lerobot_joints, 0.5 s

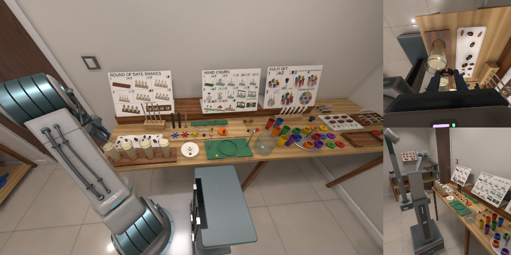R joints 50 33 1 93 -17 69 -42, 333 -417 188, -35 0 -94, 0 -100 0, 33. Torso joints 524. Base. Head -95 47. Camera -83 70 736, -6 -69 -73, -100 8 0
{"j1.pos": 50.3, "j2.pos": 33.4, "j3.pos": 0.5, "j4.pos": 92.5, "j5.pos": -16.9, "j6.pos": 68.7, "j7.pos": -41.7, "grip.pos": 30, "t1.pos": 524.4, "forward.pos": 0.0, "left.pos": 0.0, "turn_left.pos": 0.0, "pan.pos": -94.7, "tilt.pos": 46.5}

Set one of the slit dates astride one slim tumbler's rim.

{"j1.pos": 50.3, "j2.pos": 34.1, "j3.pos": 0.5, "j4.pos": 92.9, "j5.pos": -16.9, "j6.pos": 67.8, "j7.pos": -41.5, "grip.pos": 29, "t1.pos": 524.4, "forward.pos": 0.0, "left.pos": 0.0, "turn_left.pos": 0.0, "pan.pos": -94.6, "tilt.pos": 46.5}
